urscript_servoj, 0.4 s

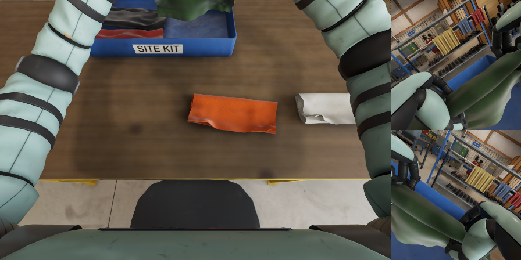R joints 89 39 -45 82 74 -88 86, 684 -46 151, 15 28 -95, 99 0 16, 0, tips 14 32 90, 15 48 91, 5 38 53. L joints 81 31 -29 85 67 -100 83, 683 58 151, 18 -26 -95, -98 -2 -18, 3, tips 13 -27 92, 15 -48 91, 6 -38 50. Torso joints 166. Base. Head 0 55. Camera 181 0 393, 37 0 -93, 0 -100 0
servoj([1.5479, 0.6722, -0.7831, 1.4392, 1.2965, -1.5410, 1.4997]) # right
rq_move(255) # right
set_thumb([0.014, 0.032, 0.090]) # right
set_index([0.015, 0.048, 0.091]) # right
set_middle([0.005, 0.038, 0.053]) # right
servoj([1.4080, 0.5368, -0.5052, 1.4773, 1.1608, -1.7413, 1.4399]) # left
rq_move(245) # left
set_thumb([0.013, -0.027, 0.092]) # left
set_index([0.015, -0.048, 0.091]) # left
set_middle([0.006, -0.038, 0.050]) # left
set_torso([0.166])
set_base([0.000, 0.000, 0.0000])
set_head([0.0000, 0.9593])

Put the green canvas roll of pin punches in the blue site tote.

servoj([1.5682, 0.6057, -0.7849, 1.2595, 1.2446, -1.4332, 1.3686]) # right
set_thumb([0.017, 0.046, 0.081]) # right
set_index([0.018, 0.035, 0.083]) # right
set_middle([0.006, 0.038, 0.054]) # right
servoj([1.4448, 0.4998, -0.5135, 1.3044, 1.0971, -1.6006, 1.3125]) # left
rq_move(253) # left
set_thumb([0.017, -0.047, 0.080]) # left
set_index([0.018, -0.036, 0.083]) # left
set_middle([0.006, -0.038, 0.052]) # left
